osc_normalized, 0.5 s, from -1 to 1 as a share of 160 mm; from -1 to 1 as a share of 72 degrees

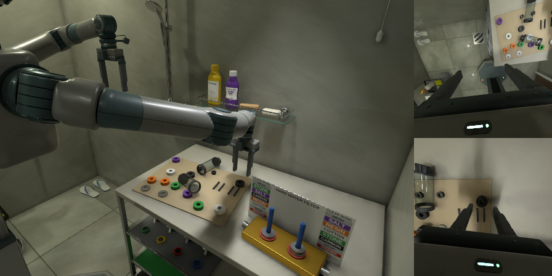R 704 -461 92, -1 0 -100, -5 -100 0, 60. L 490 103 445, 0 0 -100, 0 -100 0, 128. Base. Camera -158 -860 678, 75 52 -41, 57 -82 1

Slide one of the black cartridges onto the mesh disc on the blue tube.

[0.002, 0.008, -0.122, 0.000, 0.000, 0.000, 0.06, -0.002, 0.000, 0.001, 0.000, 0.000, 0.000, -1.00, 0.000, 0.000, 0.000]
